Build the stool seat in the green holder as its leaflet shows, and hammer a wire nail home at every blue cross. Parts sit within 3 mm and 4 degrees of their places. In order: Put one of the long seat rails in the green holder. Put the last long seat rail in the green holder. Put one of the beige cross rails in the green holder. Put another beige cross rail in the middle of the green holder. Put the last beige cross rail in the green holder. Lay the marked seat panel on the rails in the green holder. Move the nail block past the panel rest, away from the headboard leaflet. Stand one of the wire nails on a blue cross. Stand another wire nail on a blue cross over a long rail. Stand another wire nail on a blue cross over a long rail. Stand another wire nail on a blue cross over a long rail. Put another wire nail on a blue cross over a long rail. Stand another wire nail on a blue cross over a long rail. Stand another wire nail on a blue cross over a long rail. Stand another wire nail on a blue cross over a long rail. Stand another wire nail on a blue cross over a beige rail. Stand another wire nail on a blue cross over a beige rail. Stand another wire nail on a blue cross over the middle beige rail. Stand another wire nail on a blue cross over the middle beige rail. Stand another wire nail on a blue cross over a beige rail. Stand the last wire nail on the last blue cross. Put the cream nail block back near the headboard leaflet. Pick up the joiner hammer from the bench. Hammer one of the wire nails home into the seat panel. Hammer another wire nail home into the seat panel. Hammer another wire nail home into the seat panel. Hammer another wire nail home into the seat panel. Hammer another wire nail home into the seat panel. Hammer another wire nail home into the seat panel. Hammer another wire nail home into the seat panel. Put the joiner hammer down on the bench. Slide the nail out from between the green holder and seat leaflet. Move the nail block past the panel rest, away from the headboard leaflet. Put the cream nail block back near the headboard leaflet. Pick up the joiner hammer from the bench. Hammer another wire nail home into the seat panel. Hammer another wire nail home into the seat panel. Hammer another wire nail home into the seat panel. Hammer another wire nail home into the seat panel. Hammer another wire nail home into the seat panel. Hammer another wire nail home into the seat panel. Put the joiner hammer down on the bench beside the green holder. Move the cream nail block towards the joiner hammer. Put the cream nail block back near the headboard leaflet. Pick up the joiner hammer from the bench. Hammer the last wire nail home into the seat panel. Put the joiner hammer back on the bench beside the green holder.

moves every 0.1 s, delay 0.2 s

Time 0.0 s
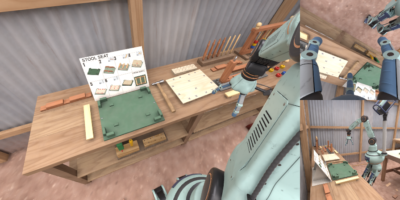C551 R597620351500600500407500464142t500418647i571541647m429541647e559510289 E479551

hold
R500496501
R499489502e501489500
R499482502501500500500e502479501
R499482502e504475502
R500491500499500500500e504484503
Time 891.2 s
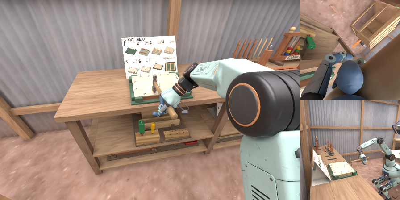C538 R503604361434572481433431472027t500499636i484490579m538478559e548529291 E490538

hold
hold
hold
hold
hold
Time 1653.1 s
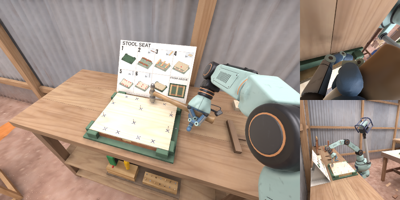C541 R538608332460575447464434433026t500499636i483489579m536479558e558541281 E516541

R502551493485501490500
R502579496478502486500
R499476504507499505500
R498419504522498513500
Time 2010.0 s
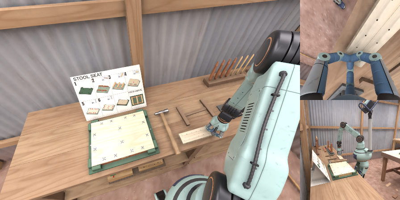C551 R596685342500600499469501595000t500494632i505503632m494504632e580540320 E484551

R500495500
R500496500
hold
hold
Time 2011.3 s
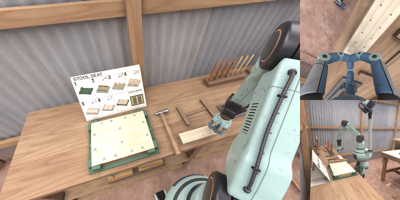C551 R596675342500600500469500595000t500494632i505503632m495504631e577533315 E484551

R473465498500501500500
R452482497
R442493496
R439498496
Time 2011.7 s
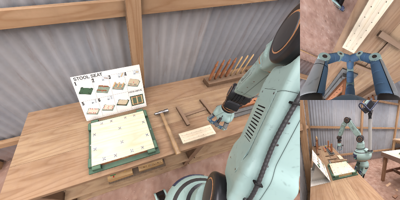C550 R588659342500600500470500595000t500495631i505503632m495504631e569521305 E484551

R438501495
R438501495
R438500496
R438500496
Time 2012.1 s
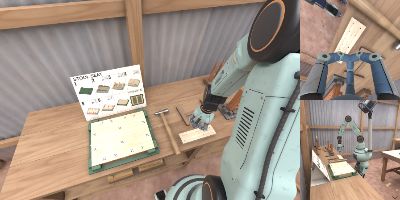C551 R561658339501600500470500595000t500495631i505503632m495504631e555517302 E484551

R438501496
R438501495t500518483i478488477m522486475
R438501495
R437501496
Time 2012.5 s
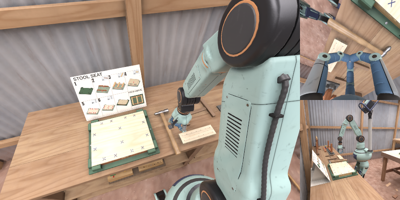C551 R535658337501600500470500595000t500494632i505503632m495504631e542516300 E484551

R438501496
R439503496
R450513496
R464523497500501501500
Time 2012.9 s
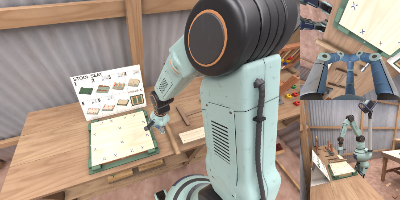C551 R508658335501600500470500595000t500494632i505503632m495504631e529518299 E484551

R480529499
R493530500
R499526500
R500520500
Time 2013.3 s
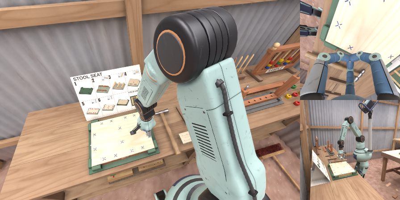C551 R495668334501600500471500596000t500494632i505503632m495504632e518525304 E484551

R500511500
hold
hold
Ri478488478
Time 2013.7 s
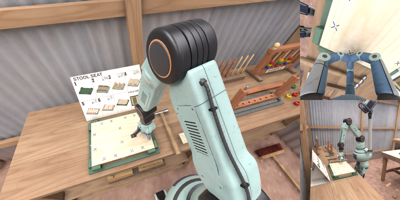C551 R495675333500600500471500596000t500494632i505503632m494504632e514531309 E484551

hold
hold
R501505501
R501508501
R500508501
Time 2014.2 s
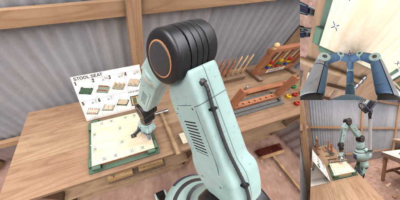C551 R495675334500600500471500596000t500494632i505503632m494504632e514531309 E484551

R500506500
R500506499
R500509499
R501511499t500517485i477487475
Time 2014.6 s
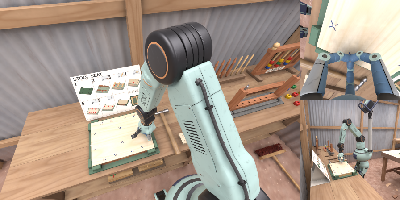C550 R495677334500600500471500596000t500494632i505503632m494504632e513533311 E484551

R501512499
R501511499
Ri478487477m522486477
hold
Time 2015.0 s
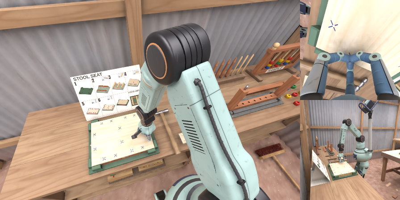C550 R495678334500600500471500596000t500495630i505503631m494504631e513534312 E484551

hold
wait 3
R500511499
hold
R500512499
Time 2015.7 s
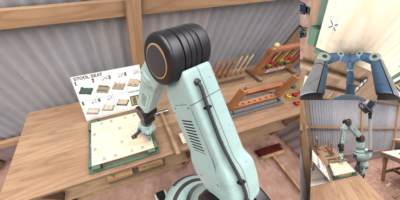C550 R495678334500600500471499596000t500495630i505503631m494504630e513534312 E484551

R500513499
hold
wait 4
R501513499
hold
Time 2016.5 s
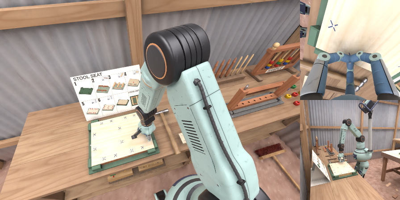C550 R494679334500600501471499596000t500495630i505503630m494504630e512534312 E484551

Rt500517487
R501514499
hold
hold
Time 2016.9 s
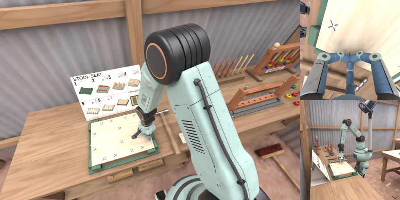C550 R495679334499600501471499596000t500495630i505503630m494504630e512534312 E484551

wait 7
R501515499
hold
hold
hold
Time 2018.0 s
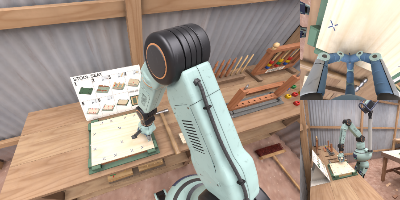C550 R495679334499600501471499596000t500495630i505503630m494504630e512534312 E484551

hold
hold
hold
hold
hold
hold
R501514499
hold
R501515499
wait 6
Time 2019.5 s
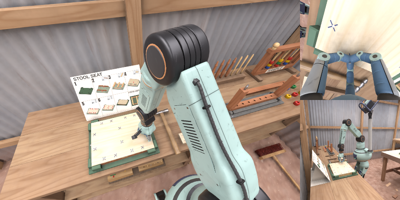C550 R495679334499600501471499596000t500495630i505503630m494504630e512534312 E484551

hold
R501516499
hold
Rm522487478
R501516499
R501517499
hold
Rm522486479
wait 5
R501517499
hold
R501518499
hold
Ri478487479
hold
R501518499
hold
hold
hold
hold
R501519499
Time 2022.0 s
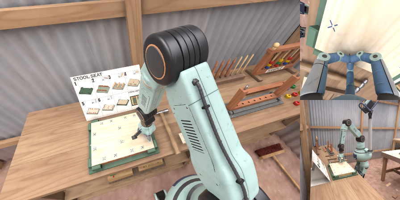C550 R495680334499600501471499596000t500495629i505504629m494504629e512535313 E484551

hold
Ri478487478
R501515499
hold
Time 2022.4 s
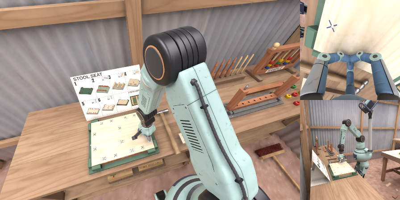C550 R495681334499600501471499596000t500495630i505503630m494504630e512536313 E484551

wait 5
R501511499
R501507500
R500504500
R500501500
R501500500m522487477
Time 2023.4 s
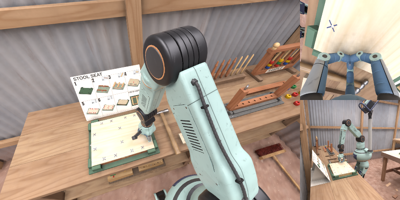C550 R495681334500600500471500596000t500495630i505503631m495504630e512535313 E484551

R501501500t500517486i478487476
hold
hold
hold
R500500500
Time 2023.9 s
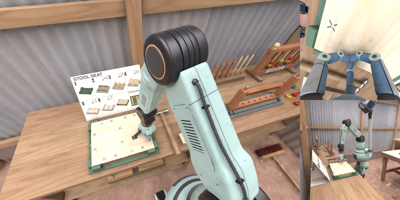C550 R495680334500600500471500596000t500495631i505503631m495504631e512535312 E484551

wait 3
R500500500
hold
Ri478488476
Rt500516486i479489476m521487477
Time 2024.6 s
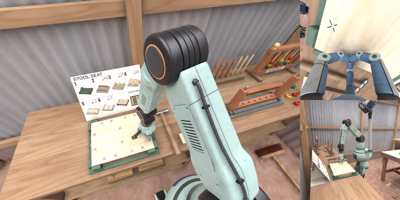C550 R495680334500600500471500596000t500495631i504503631m495504631e512535312 E484551

Rt500511490i484492484m515490484
Rt500501497i496499496m503497496
Rt500496500i503504500m496501500
Rt500493500i505506500m494502500
Rt500492501i507507501m493503501
Rt500491501i509505501m492504501
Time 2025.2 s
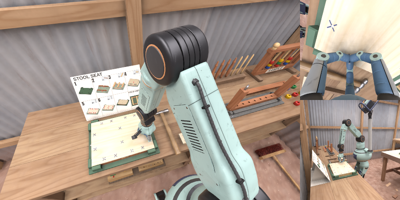C551 R495680334500600500471500596000t500492631i506504631m492504630e512535312 E484551

Ri506503501m495503501
Rt500497501i504501501m497502501
Ri501500501m500501501
Rt500501501i500499501
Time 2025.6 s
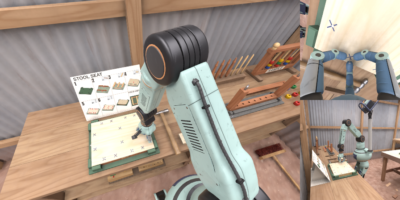C551 R495680334500600500471500596019t500482632i514510632m485508632e512535312 E484551

R501500500t500501500i500499500
hold
hold
Rt500501500
Ri499499500m501500500
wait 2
R500493500
R500486500
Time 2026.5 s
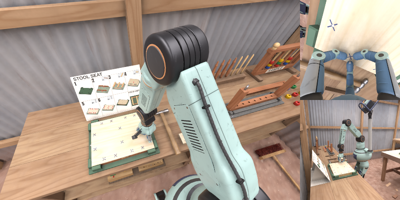C551 R495680334500600500471500596017t500484632i514509632m486508632e513535312 E484551

R500482500
R500480500
R500479500
R500482499
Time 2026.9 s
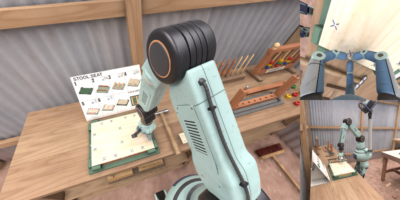C551 R495675334500600500471500596016t500484632i514508632m486508632e514531309 E484551

R500489500
R500497500
hold
hold
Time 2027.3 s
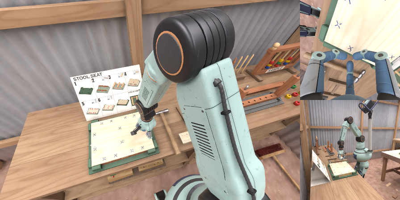C550 R495667334500600500471500596016t500484632i514508632m486508632e517526305 E484551

hold
Rt500498503i502501503m498501503
Rt500484511i514508511m486508511
Rt500461517i535520517m465520517
Rt500448512i545526512m455526512
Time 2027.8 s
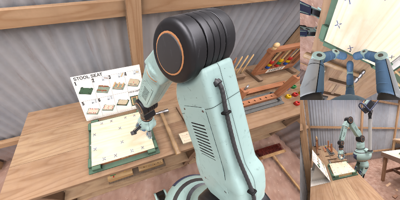C551 R495667334500600500471500596019t500482634i515509634m485509634e517526305 E484551

Rt500452503i541523504m459523504
Rt500469497i528516497m472516497
Rt500486497m486508497
hold
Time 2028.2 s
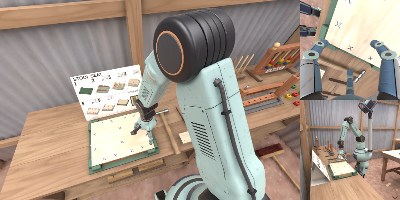C551 R495667334500600500471500596127t500427649i561535649m438535649e517526305 E484551

hold
R502491499t500512500i490494500m510494500
R506484497t500514500
R517486492i491494500m509495500
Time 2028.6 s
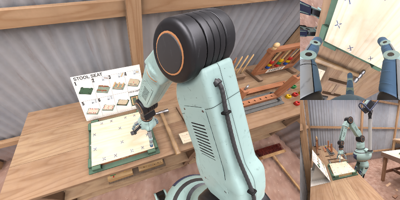C551 R495667334500600500471500596142t500419647i570541647m430540647e517526305 E484551

R528491487t500507499i492495499m508495499
R534495485t500505500i492495500m508496500
R532499486t500505500i497498500m503498500
R523504489
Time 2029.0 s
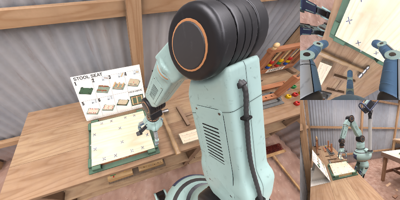C551 R504661330500600500471500596116t500434647i557533647m443533647e523520300 E484551

R514507493t500498500i495497500m505497500
R507505497t500500499i498499500m503499500
Rt500499500i499500500m501500500
Rt500506500i497498500m503498500
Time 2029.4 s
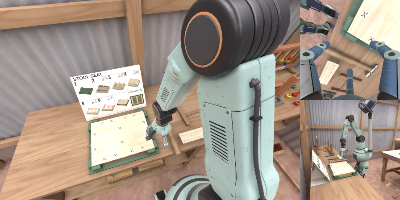C551 R513663326500600500471500596108t500436647i553530647m447530647e528518300 E484551

Rt500502501i498499500m502499500
Rt500504500i495497500m504497500
Rt500500499i502501500m498501500 B500497500
Rt500500499 B500493500
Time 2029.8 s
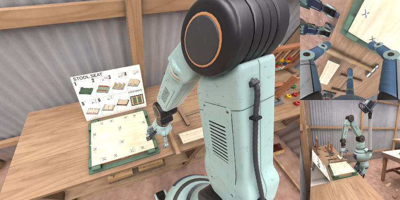C551 R513663326500600500471500596102t500439647i550529647m450529647e528519300 E484551

Rt500499500 B500488500
B500483501
B500479501
B500475501
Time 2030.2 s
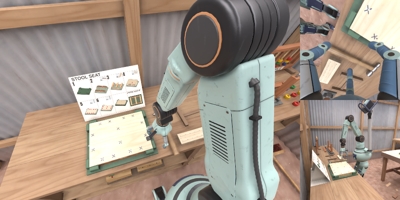C550 R514663326500600500471500596104t500440646i552530647m448530647e528518300 E484551

B500471500
B500468500
B500466501
B500465501
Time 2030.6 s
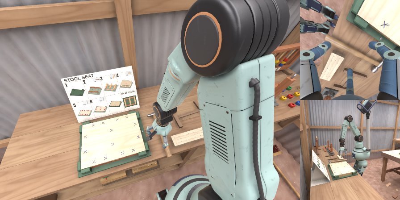C550 R514663326500600500471500596105t500439647i552530647m448530647e526518299 E484551

B500464501
B501463501
B501464501
B500465501
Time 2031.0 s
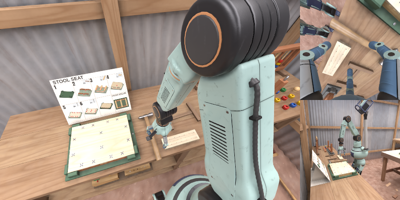C550 R513663326500600500471500596105t500439647i552530647m448530647e528519300 E484551

B500467501
B500469501
B500472501
B500475500
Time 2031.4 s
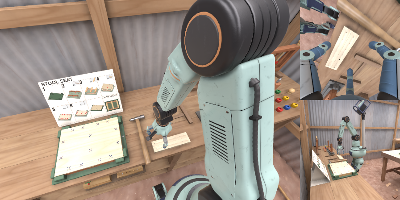C550 R513663326500600500471500596105t500439647i552530647m448530647e526519300 E484551

B500479500
B500484500
B501488499
B500510501
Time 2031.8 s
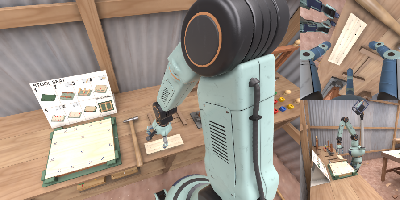C551 R513663326500600500471500596105t500439647i552530647m448530647e527519300 E484551

B500518498
B500513500
hold
hold
